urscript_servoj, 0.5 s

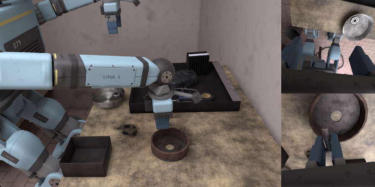R joints 101 42 -115 72 104 -75 21, 727 -398 84, 0 0 -100, 10 -100 0, 15. L joints 103 19 -84 96 103 -98 79, 540 17 278, 0 0 -100, 0 -100 0, 94. Torso joints 284. Camera 724 -946 519, -9 85 -51, 100 6 -7
servoj([1.7594, 0.7337, -2.0148, 1.2552, 1.8068, -1.3134, 0.3610]) # right
rq_move(216) # right
servoj([1.7910, 0.3263, -1.4735, 1.6749, 1.7985, -1.7131, 1.3753]) # left
rq_move(0) # left
set_torso([0.284])

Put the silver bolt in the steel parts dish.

servoj([1.8307, 0.7656, -2.0222, 1.6029, 1.7601, -1.3011, 0.4203]) # right
rq_move(255) # right
